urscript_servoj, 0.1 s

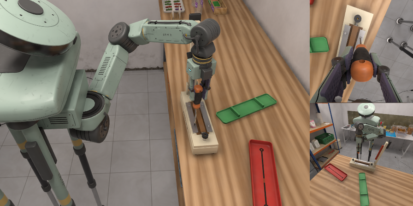R joints -72 118 62 103 -125 -107 27, 616 75 244, 0 0 -100, -94 -33 0, 31. Torso joints 602. Base. Camera 438 -662 889, 2 73 -68, 100 -4 -1
servoj([-1.2570, 2.0547, 1.0825, 1.7991, -2.1795, -1.8746, 0.4699])
rq_move(189)
set_torso([0.602])
set_base([0.000, 0.000, 0.0000])

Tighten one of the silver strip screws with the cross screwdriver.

servoj([-1.2579, 2.0646, 1.0871, 1.7994, -2.1871, -1.8675, -0.0269])
rq_move(209)
set_base([0.000, 0.000, 0.0003])
